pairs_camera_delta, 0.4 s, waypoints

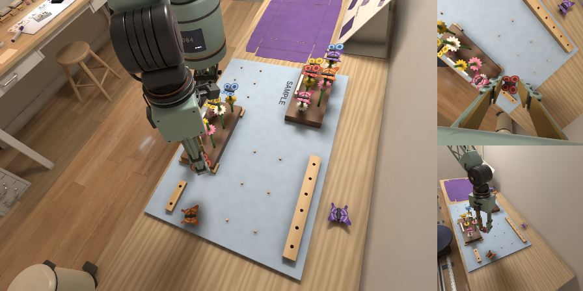R -49 34 630, 15 56 81, 22 79 -58, 46. Base. Camera 1531, -15 -53 -83

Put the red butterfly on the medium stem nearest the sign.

position x=-16 y=-105 z=+22 rotation rx=-2.7 ry=-16.3 rz=-24.0 grip=-2 | base forward=+0 left=+0 turn_left=+0.0
